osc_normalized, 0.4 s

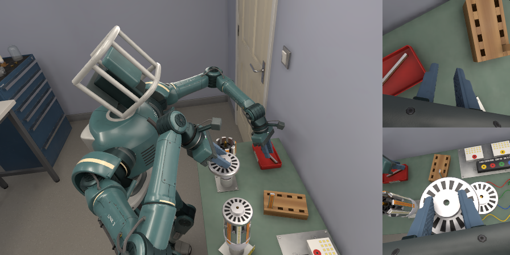R 390 -87 427, 58 25 -77, 39 -92 -1, 36. L 540 216 169, 34 -15 -93, -39 -92 0, 25. Base. Camera 475 -587 964, -25 74 -63, 96 24 -11

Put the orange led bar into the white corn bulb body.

[0.000, 0.000, 0.000, 0.000, 0.000, 0.000, 0.98, 0.079, -0.551, 0.181, 0.069, 0.282, 0.342, 0.54, 0.000, 0.000, 0.000]
